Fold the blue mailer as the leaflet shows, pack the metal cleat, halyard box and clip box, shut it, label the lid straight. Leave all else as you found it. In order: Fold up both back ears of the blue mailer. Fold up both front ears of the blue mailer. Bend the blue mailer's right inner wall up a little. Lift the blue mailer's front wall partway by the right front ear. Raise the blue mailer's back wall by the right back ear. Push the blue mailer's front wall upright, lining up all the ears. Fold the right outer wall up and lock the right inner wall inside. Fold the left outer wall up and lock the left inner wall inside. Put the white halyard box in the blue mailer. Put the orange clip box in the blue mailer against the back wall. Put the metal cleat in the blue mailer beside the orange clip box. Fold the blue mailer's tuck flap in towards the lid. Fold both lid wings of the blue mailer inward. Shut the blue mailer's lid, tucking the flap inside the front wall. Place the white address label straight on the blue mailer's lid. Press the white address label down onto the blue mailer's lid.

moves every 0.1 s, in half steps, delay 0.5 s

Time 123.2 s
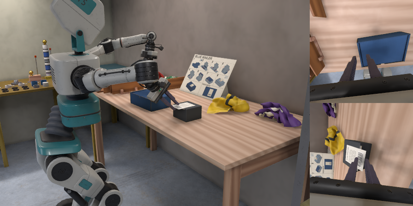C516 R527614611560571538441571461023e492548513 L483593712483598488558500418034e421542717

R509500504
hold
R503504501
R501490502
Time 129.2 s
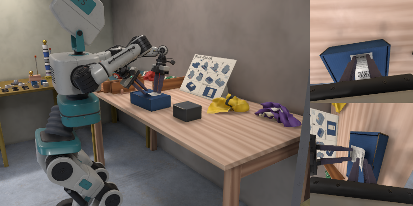C516 R483608674558571541443571458013e484530590 L501614687483598488558500419034e438552701

R570462431479500529500 L479530486
R570456435476502532500 L491524496
R566456440476502532500 L496508497
R553464453480500526500 L494496496
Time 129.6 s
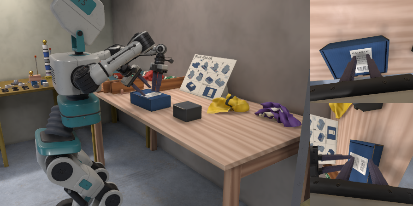C516 R488604662556573540441569457053e487526580 L497611684483598488558500419034e435550704

R537476466485498519500 L487482493
R516486483 L472482480e484480513
R504496494496500502500 L457496468e477484521
L465516475e483506520
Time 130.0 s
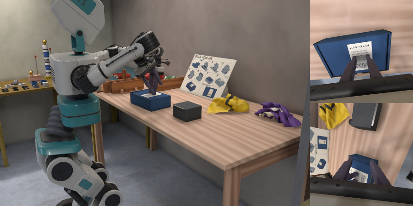C516 R503596647539588528429548449060e493525557 L493614681484598488558500419034e432551709

L481528489e491516513
L494522496
L496508497
L497484499
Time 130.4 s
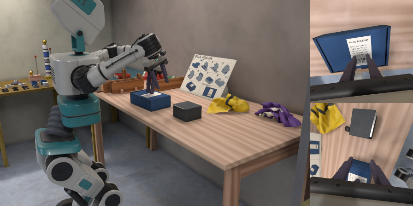C516 R510591641528594520424534445060e494526552 L488612677483598488558500419034e430549711

L496456504499500503526
L488428533
L473420567
L464428592
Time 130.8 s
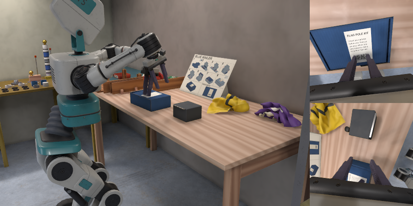C516 R510591641528594520424534444060e494526552 L485614675484598488558500419034e427550714

L457440602e443468533
L457444605e441454525
L457446602e446454516
L465456582e460466509
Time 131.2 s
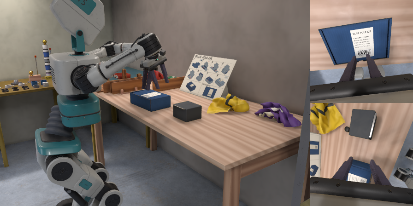C516 R510591641528594520424534444060e494526552 L483603680483598488558500419034e425546714

L476468559e474474502
L489484530e490484498
Le496492497
L500500500
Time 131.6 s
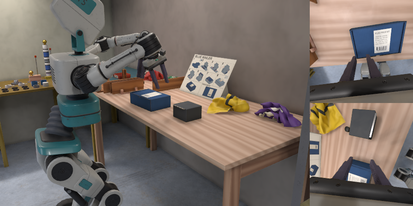C516 R510591641528594520424534444060e494526552 L473590702483598488558500419043e413539721

hold
hold
hold
hold
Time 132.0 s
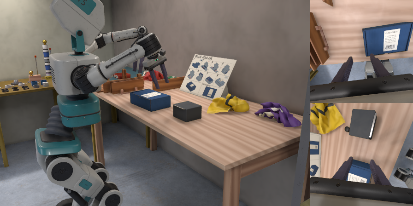C516 R510591641528594520424534444060e494526552 L469584713483598487558500419060e407533723

hold
hold
hold
hold
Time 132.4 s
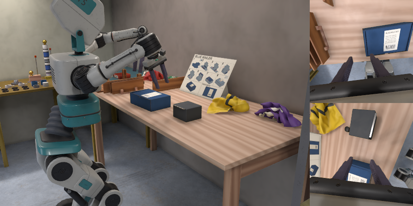C516 R510591641528594520424534444060e494526552 L469584713483598488558500419060e407532722

hold
hold
hold
hold
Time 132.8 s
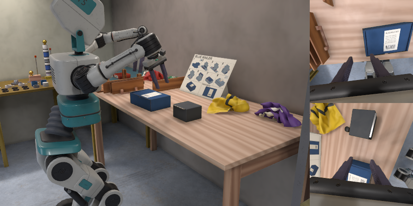C516 R510591641528594520424534444060e494526552 L469584713483598488558500419060e407532722

done
